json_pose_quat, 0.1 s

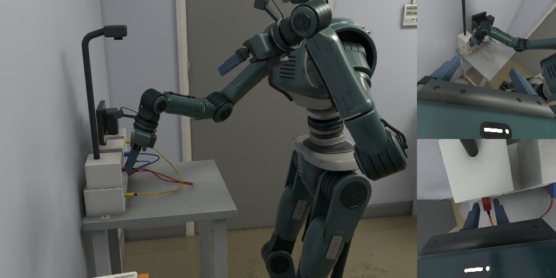R 595 11 131, 41 0 -91, -2 -100 -1, 31. L 315 280 447, 45 -74 -50, -84 -54 3, 110. Base. Camera 554 1237 576, -15 -94 -29, -99 17 -2
{"right": {"position": [0.595, 0.011, 0.131], "rotation": [0.001, -0.977, 0.010, -0.211], "gripper": 0.031}, "left": {"position": [0.315, 0.280, 0.447], "rotation": [0.252, 0.763, -0.409, 0.433], "gripper": 0.110}, "base": [0.000, 0.000, 0.000]}

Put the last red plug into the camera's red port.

{"right": {"position": [0.595, 0.011, 0.132], "gripper": 0.034}}
